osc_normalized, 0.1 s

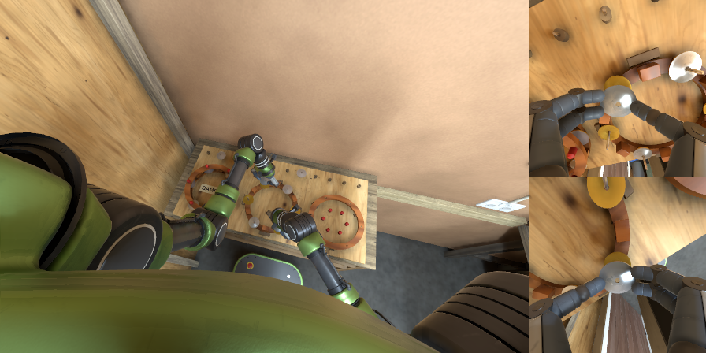R 298 5 72, 0 0 -100, -53 -85 0, 31, tips 0 -24 129, 12 24 131, -12 24 130. L 490 115 70, 0 0 -100, -42 -91 0, 31, tips 0 24 129, 12 -24 130, -12 -24 130. Base. Camera 93 15 941, 43 11 -90, 24 -97 0

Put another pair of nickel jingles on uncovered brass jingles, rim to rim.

[0.001, 0.000, -0.024, 0.000, 0.000, 0.000, 0.74, 0.000, 0.000, 0.000, 0.000, 0.000, 0.000, 0.000, 0.000, 0.000, 0.000, -0.001, -0.024, 0.000, 0.000, 0.000, 0.54, 0.000, 0.000, 0.000, 0.000, 0.000, 0.000, 0.000, 0.000, 0.000, 0.000, 0.000, 0.000]
